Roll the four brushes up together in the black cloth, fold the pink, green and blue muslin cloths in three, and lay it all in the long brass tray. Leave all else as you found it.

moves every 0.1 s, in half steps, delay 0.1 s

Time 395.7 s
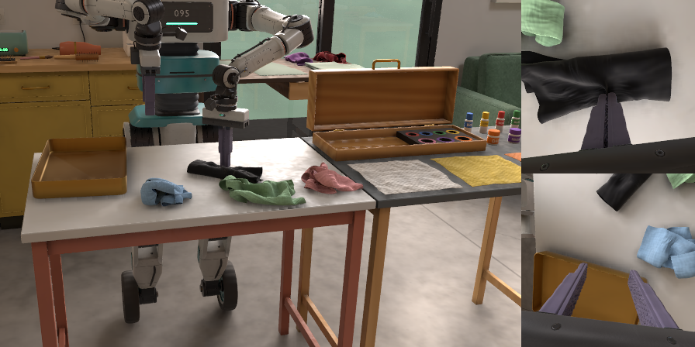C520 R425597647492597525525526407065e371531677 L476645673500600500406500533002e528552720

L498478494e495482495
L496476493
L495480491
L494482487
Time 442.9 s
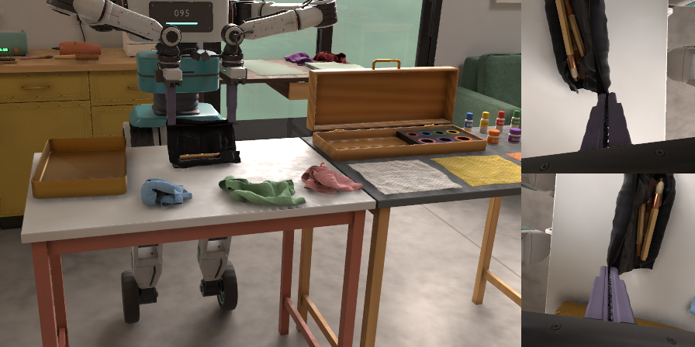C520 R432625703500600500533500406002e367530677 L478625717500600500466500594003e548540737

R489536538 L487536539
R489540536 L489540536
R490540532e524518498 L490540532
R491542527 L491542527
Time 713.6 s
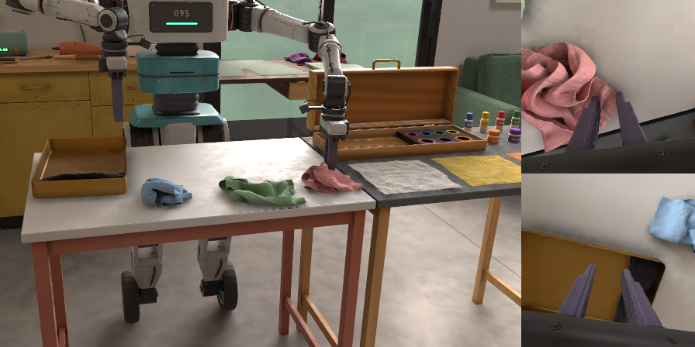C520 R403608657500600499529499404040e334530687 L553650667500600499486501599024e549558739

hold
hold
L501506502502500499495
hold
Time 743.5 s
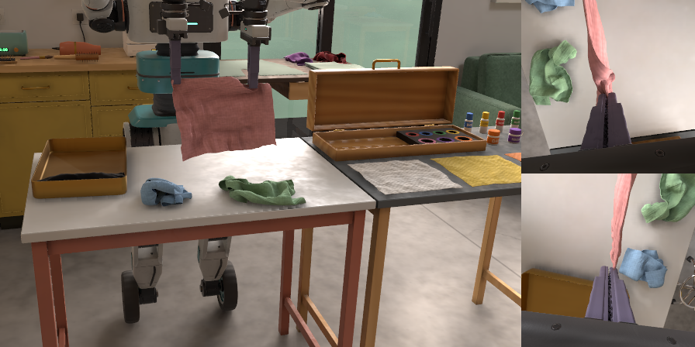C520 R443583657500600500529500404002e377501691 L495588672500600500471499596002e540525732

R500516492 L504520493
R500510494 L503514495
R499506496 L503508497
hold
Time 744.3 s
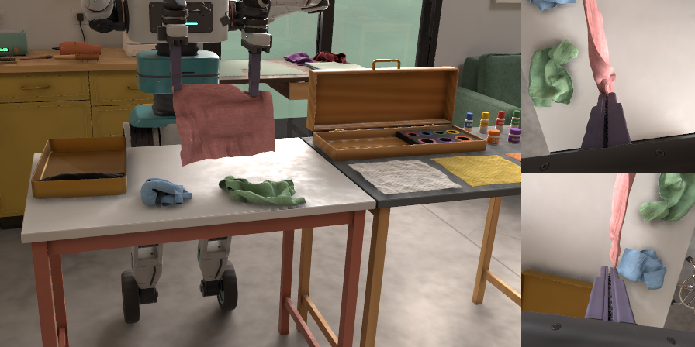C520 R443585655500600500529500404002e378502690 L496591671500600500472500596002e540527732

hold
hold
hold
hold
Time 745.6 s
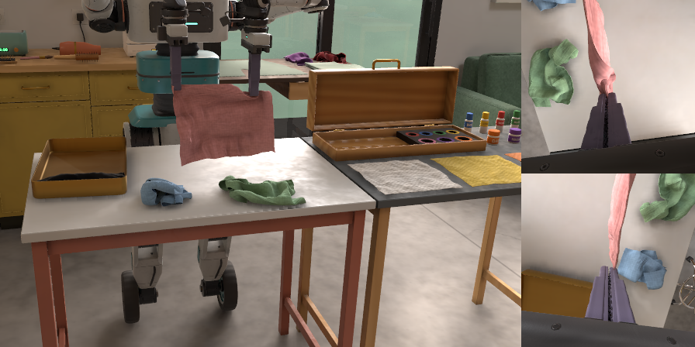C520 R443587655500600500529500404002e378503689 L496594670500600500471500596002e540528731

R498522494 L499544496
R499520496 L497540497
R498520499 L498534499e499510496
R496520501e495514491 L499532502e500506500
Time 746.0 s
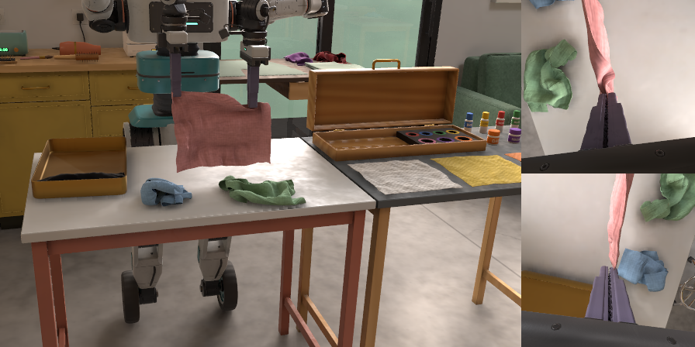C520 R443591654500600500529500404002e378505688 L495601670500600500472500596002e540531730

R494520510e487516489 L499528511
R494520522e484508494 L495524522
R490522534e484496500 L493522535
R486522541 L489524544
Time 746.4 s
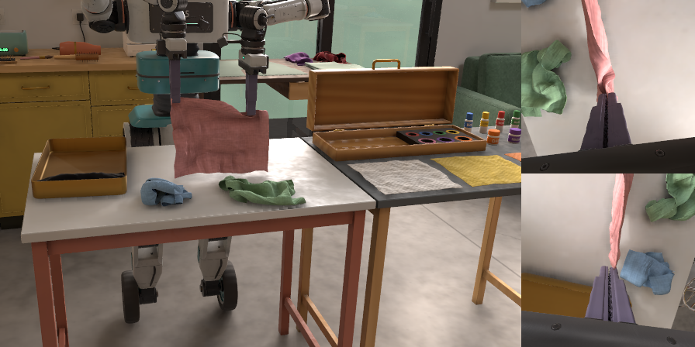C520 R442596659500600500529500404002e375506687 L494607674500600500472500596002e542533732

R485526545 L487528545
R485532543 L489534544
R485538543 L489538544
R485540543 L490542546
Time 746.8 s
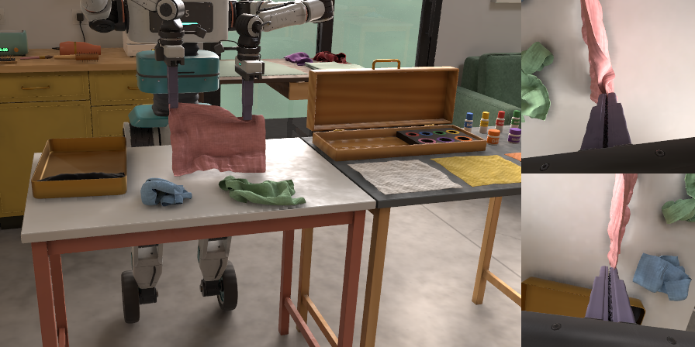C520 R439603668500600500529499404002e372505687 L491614684500600500472500596002e545536735

R485540545 L488542547
R485540545 L489542544
R485542545 L489542544
R485542545e496514493 L488542549e506510507
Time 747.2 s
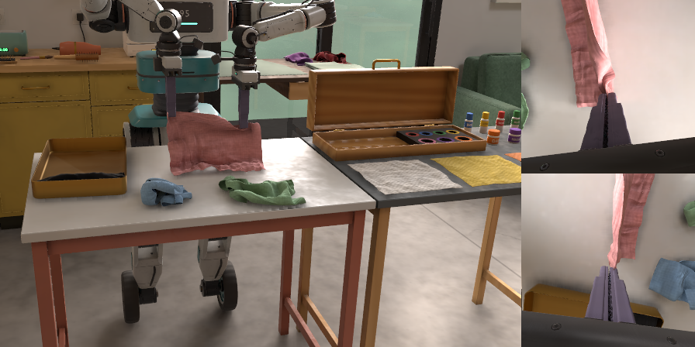C520 R436612678501600500529499404002e372506687 L488623693500600500472500596002e547540737

R484542548e497516490 L486542549
R482540548 L486540549
R484538548 L488538547
R487534543e509512494 L490536542
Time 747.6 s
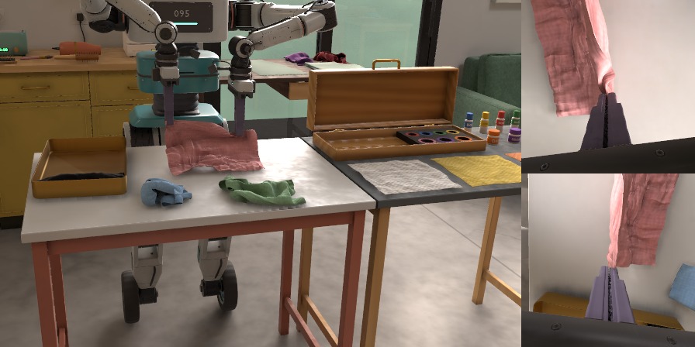C520 R432622690501600500529499404002e373508686 L484633705500600500472500596002e548542737

R489526530e501518489 L494528531
R493516519e497516490 L495518520
R496508509e498510494 L499508511
hold
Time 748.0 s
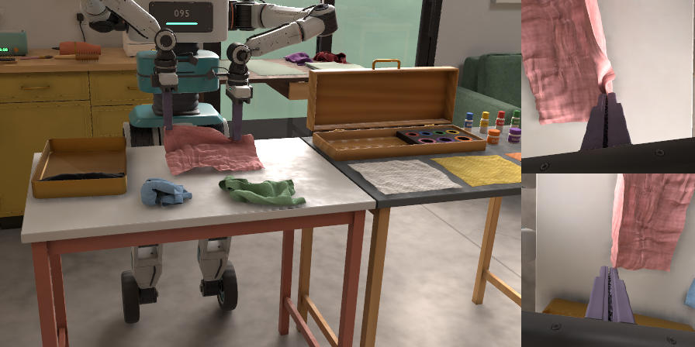C520 R431625693501600500529500404002e373511684 L483636709500600500472500596002e549545737

R498500501
hold
hold
R499508496507500504500 L502506499506490500500
R500516494514500507500 L504510499511484503500
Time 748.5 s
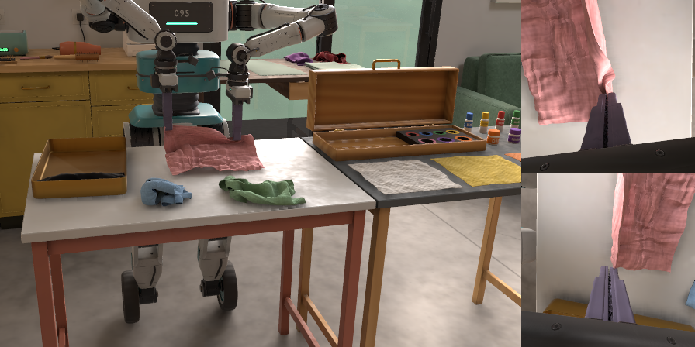C520 R431626693500600502529502404002e373512683 L483636709499600502469498595002e548545737

R502520491518500506500 L503512497516482504500
R502520491518500506500 L503512495516480506500
R503522489518500506500 L503512495514480507500
R504524484518498506500 L503510495512478507500
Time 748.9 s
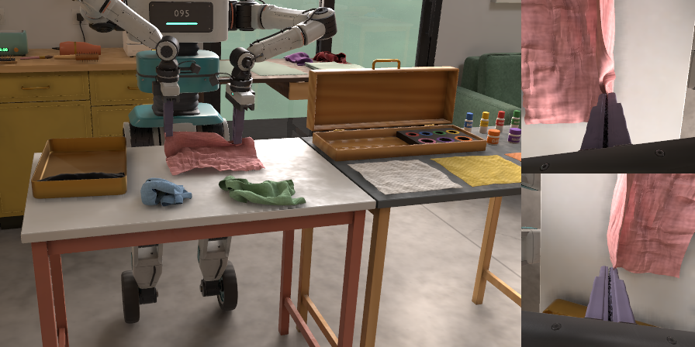C520 R432631691495598517529518406002e373521679 L484639708493599513455485588002e548548737

R505524480518498506500 L505510495512478507500
R506524478516500504500 L505512495515478509500
R506524478516500504500 L502510493515478509500
R506524478516500506500 L502510493512480507500
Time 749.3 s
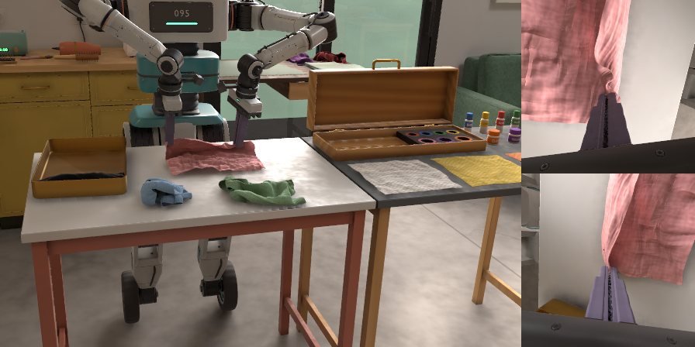C520 R433636686491595530528531409002e375531677 L484641706483596522442473577002e549551738

R507524480516500506500 L503510495511480510500
R507524480514500505500 L503510495511478511500
R507524480514500505500 L504510493511478511500
R506522478514500505500 L504510493511478511500
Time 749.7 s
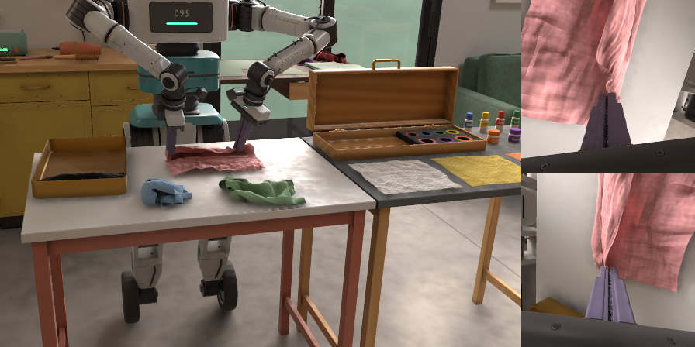C520 R434641682488591540527542413002e381542676 L485643705473593526434463566002e550555740

R505522480514500505500 L503510495511480511500
R504520484513500503500 L503510495511480511500
R503518489509500502500 L503508495509484510500
R504516491505500503500 L503508497506488509500
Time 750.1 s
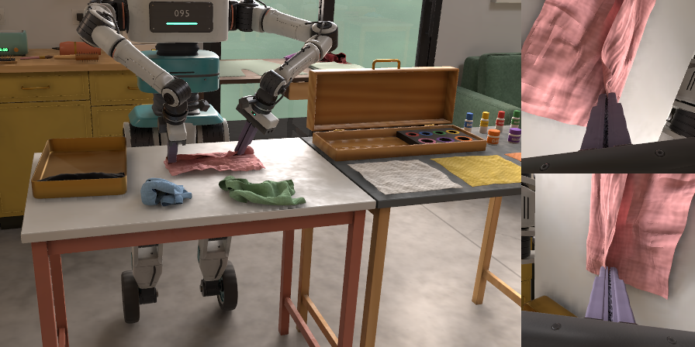C520 R436646678486586549525551418002e387551676 L485646704460587529429451551002e551559742

R500512494503500503500 L503506497506490507500
R500510494502500501500 L501504498506492507500
R499506496
hold
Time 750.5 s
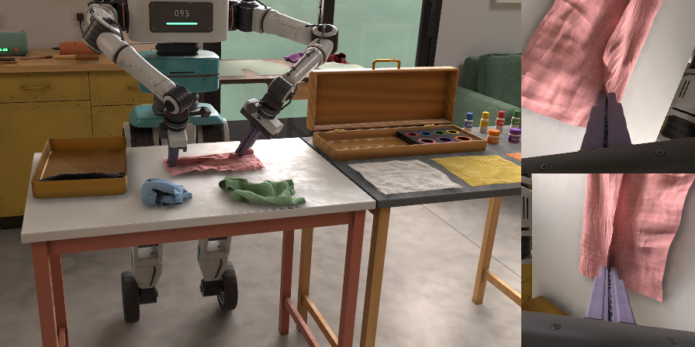C520 R436647677485585550525553419002e389554677 L486646703455585529429447546002e551561743

hold
hold
R499500498501500502514 L501496502500500500514e502490499
L501494502
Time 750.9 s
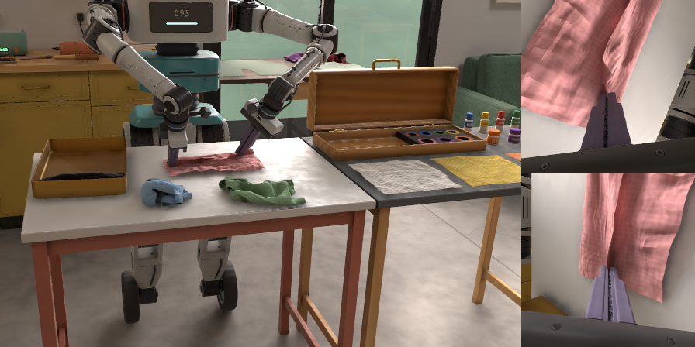C520 R436647677485585550525552419002e390554677 L486646703456585529429447547002e552560743

L502494499
R498500501500500500500
R501500498498500499500 L503500497497500495500
R503498495493500498500 L507502494493500489500
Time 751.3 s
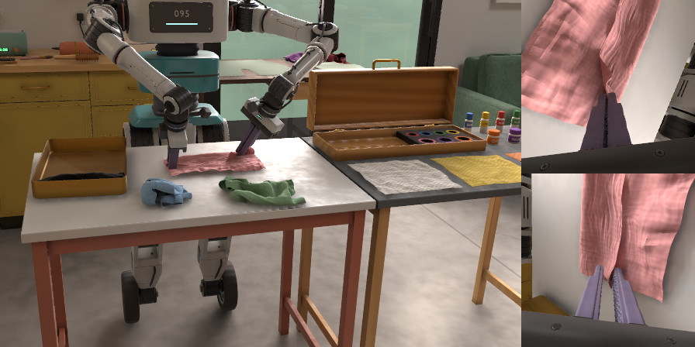C520 R436647677485586549525551418016e389554677 L486646703458587527428450548002e552559743

R504498493491500496500 L512502491493500487500
R504496491491500496500 L516502490493500487500
R503496489491500498500 L517504487493500487500
R503494489491500498500 L521504486491500488500
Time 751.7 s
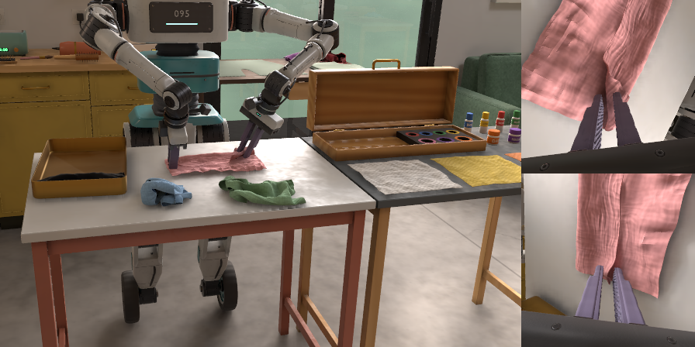C520 R437646675487589543526545414016e388550677 L490646700467592522423460550016e552556743

R504492491489500497500 L521504486491500488500
R504490491486500495503 L522504488492500486500
R504490491486500495500e487466499 L521502486492500486500
R502488491486500495504 L521502486493500487500
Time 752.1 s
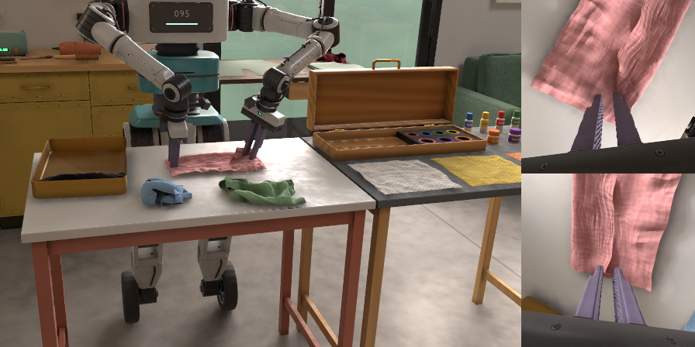C520 R437644673490594533527535410020e385545676 L495647697476596516420471553016e552554743

R504484493486500495500 L521502486493500487500
R506484490486500495504 L519500487491502488504
R507482488484500496500 L520492489491514488500
R509480487484500494504 L520482490491528488508
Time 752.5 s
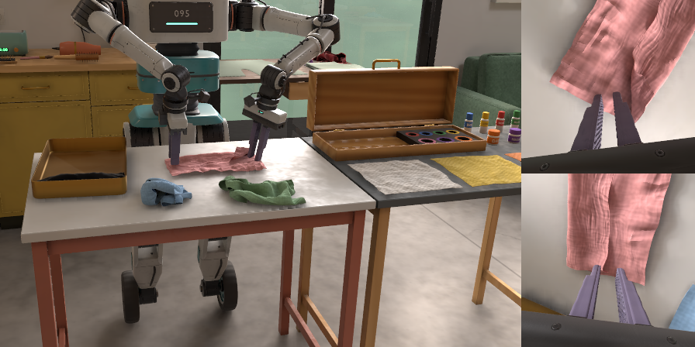C520 R439641670492597524528525407024e383538676 L499646695484598511421481558016e552552743

R509482487484500494500 L516474490491534490500e495474491
R509484487484500494500 L511472489491534490504e496472493
R507488488486500495500e492482502 L507476488494532491500
R506492490489500497500e492492500 L504482484495528495500
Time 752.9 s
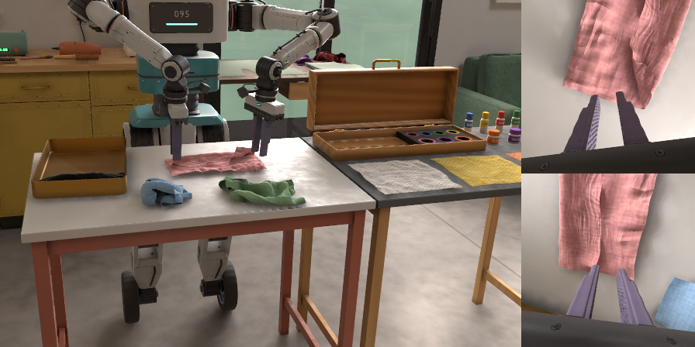C520 R440638668497599512529512405028e380532677 L501641693494600507437491577026e551547741

R506496492491500498500e496494501 L500486484495528497500
R506496492491500498503e505488503 L497488482495528497504
R505498495491500498500 L493488481493528498500
R503498495493500498504 L490490478493528496500
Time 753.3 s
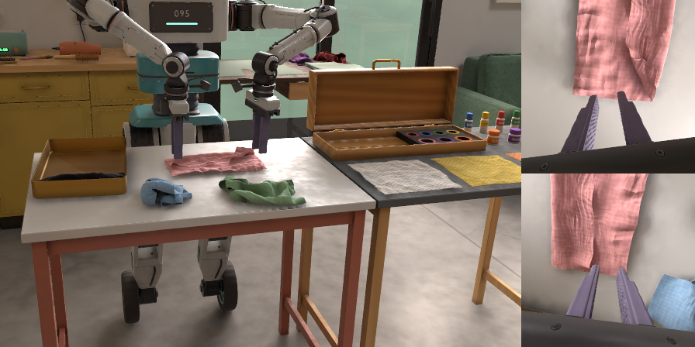C520 R442637666498600505529505404031e380530677 L501638689497600504455495589030e550545739

R503498495493500496500 L486492477495528495500
R503500495491500496500e492498500 L484496477495526497500
L488498487496516499500
hold
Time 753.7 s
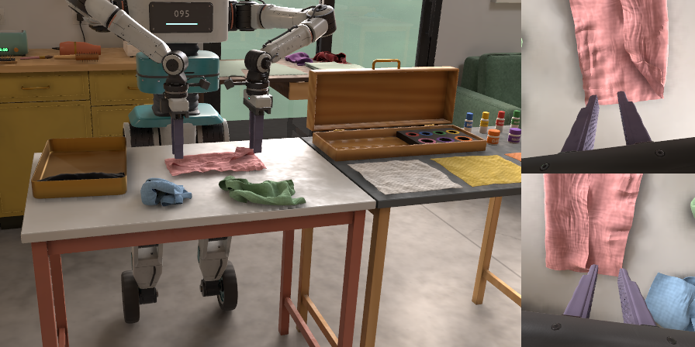C520 R442637665500600500529500404032e379529677 L498637684500600500471500596030e547545736

hold
hold
L487498520500488500496
L471494539500476500491
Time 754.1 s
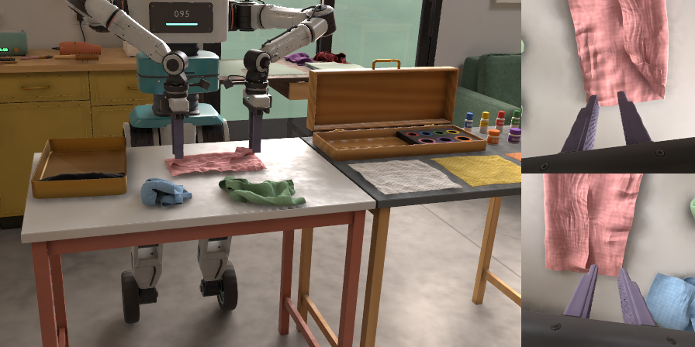C520 R442637665500600500529500404032e379529677 L497637686500600500468500595030e547545736

L464492545500472500500
L466494542500472500495
R500500500 L469496539500472500500
L470498537502474499495e494494493
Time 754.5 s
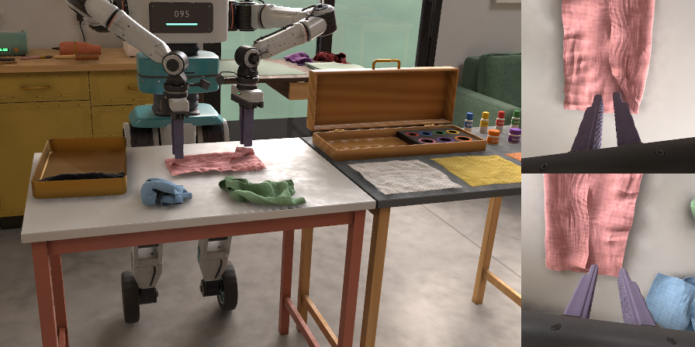C520 R442637665500600500529500404032e379529677 L488635697500600499446501584011e548545737

L471498532502474499500
L470498529501472502497
L474500526501472502500
L475502523500472500500
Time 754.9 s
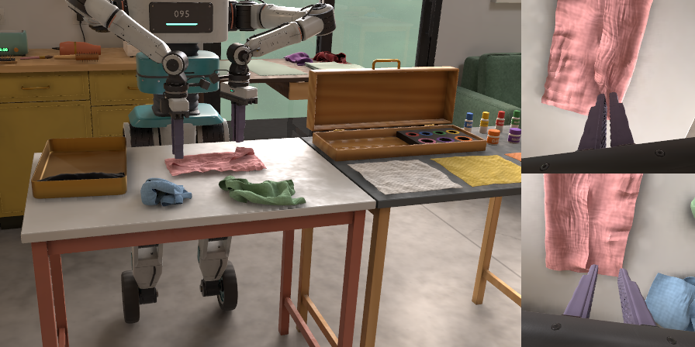C520 R442637665500600500529500404032e379529677 L483635702500600500432500573006e547544735

L475508521500470500500
L476514519500468500494
L479522516500466500500
L486526510500468500500
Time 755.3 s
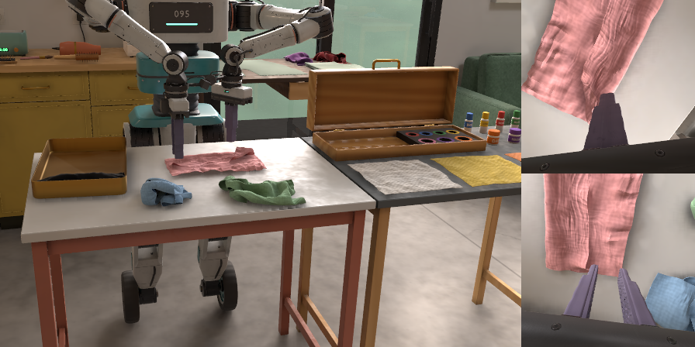C520 R442637665500600500529500404032e379529677 L478638706501600500416501555000e544547732

L493528506501482502500e495514495
L500528500501494502500e498512499
L502524499e498512499
L506518498e500506500
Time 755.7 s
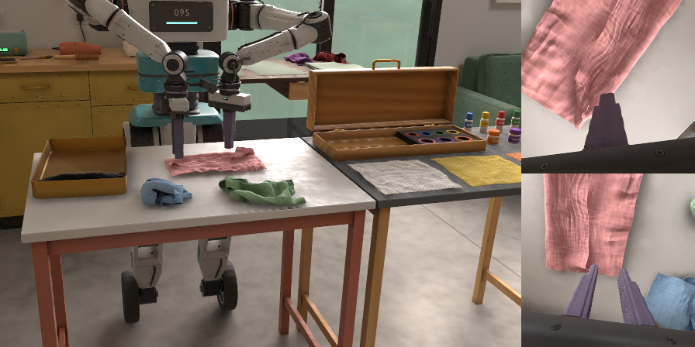C520 R442637665500600500529500404032e380529677 L477644707500600500412500547000e543550731

L513510494e503504505
L522502490
L534502487
L542502487
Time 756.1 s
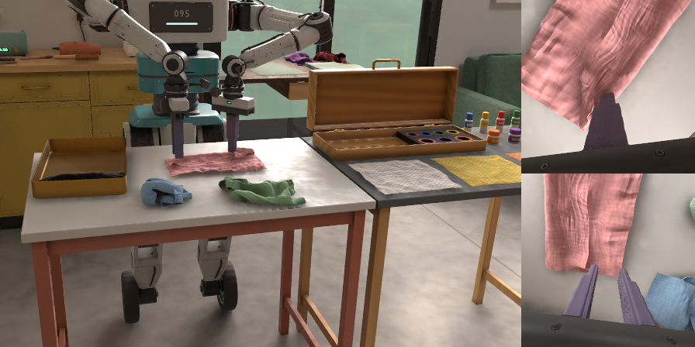C520 R442637665500600500529500404032e379529677 L482645705500600500412500547000e546550734

L541500485
L536502486
L528504488
L522508490
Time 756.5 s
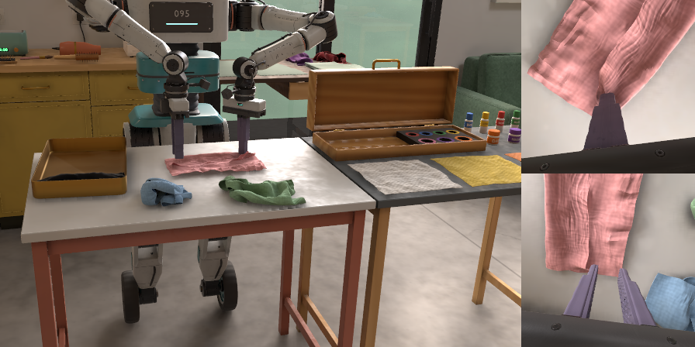C520 R442637665500600500529500404032e379529677 L490646702500600500412500547000e549550739

L516510492
L514512492
L514510492
L516508492
